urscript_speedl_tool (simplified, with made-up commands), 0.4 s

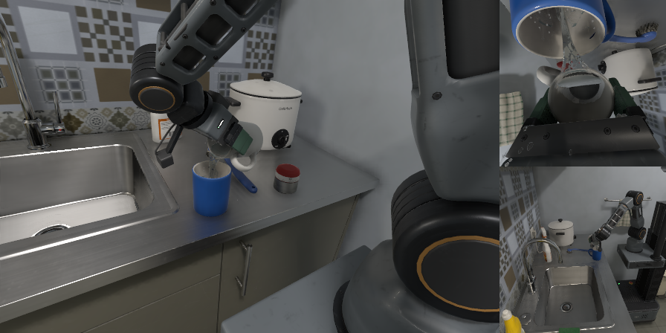R -25 181 472, 53 62 58, -73 -1 68, 78. Camera 1155, 5 46 89, 99 -10 0

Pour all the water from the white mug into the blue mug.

speedl(in_tool([0.003, 0.001, -0.009, 0.00, -0.33, 0.00]), a=5)
rq_move(70)
